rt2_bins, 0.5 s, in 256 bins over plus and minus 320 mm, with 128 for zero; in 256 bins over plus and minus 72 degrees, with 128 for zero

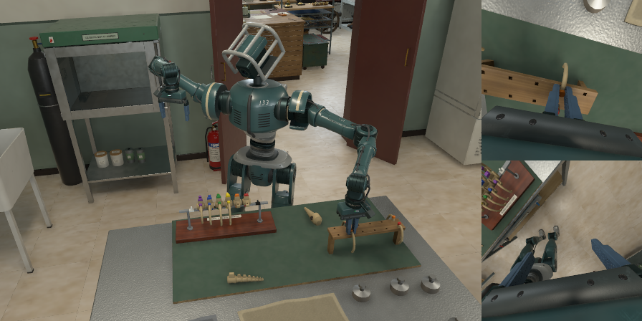R 289 -300 415, 0 0 -100, 0 -100 0, 110. L 475 517 128, 0 1 -100, 51 -86 -1, 11. Base. Camera 1677 571 1079, -81 -33 -49, -36 93 -3

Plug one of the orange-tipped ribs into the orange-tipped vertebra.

0 128 128 128 128 128 128 0 129 123 161 128 128 128 255 128 128 128
